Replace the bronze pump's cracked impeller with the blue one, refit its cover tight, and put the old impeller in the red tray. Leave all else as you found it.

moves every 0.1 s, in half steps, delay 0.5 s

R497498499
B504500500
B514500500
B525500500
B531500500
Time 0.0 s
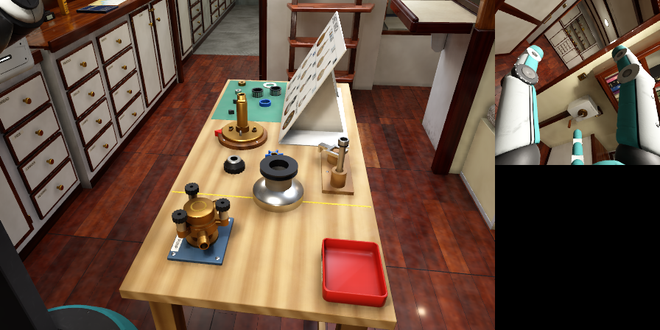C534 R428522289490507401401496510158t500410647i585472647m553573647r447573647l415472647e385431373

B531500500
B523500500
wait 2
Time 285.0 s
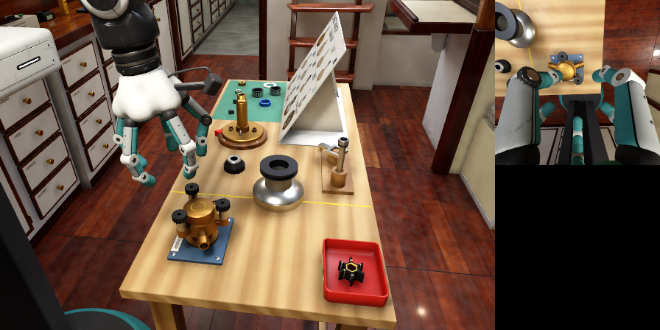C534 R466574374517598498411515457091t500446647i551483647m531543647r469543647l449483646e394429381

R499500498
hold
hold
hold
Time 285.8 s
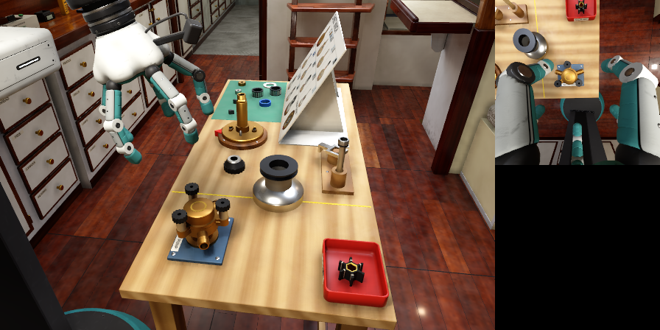C534 R467564374529596498413525457123t500430647i566478646m540556647r459556647l434479647e383426382

hold
hold
hold
hold
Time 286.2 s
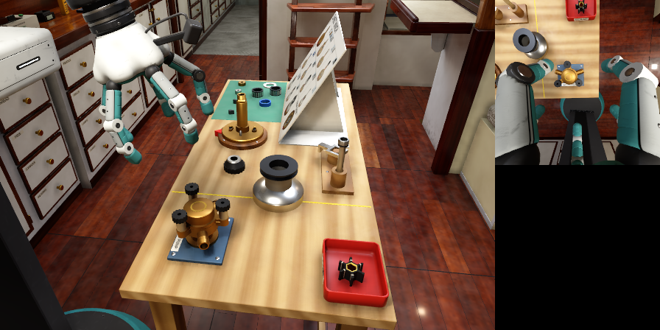C534 R467564374529596498413525457123t500430647i566478646m540556647r459556647l434479647e383426382

hold
hold
hold
hold
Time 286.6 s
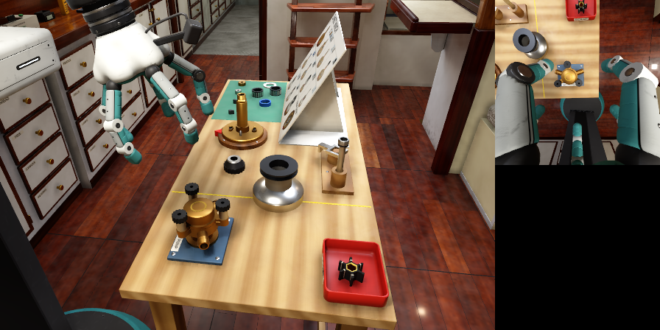C534 R467564374529596498413525457123t500430647i566478646m540556647r459556647l434479647e383426382

done
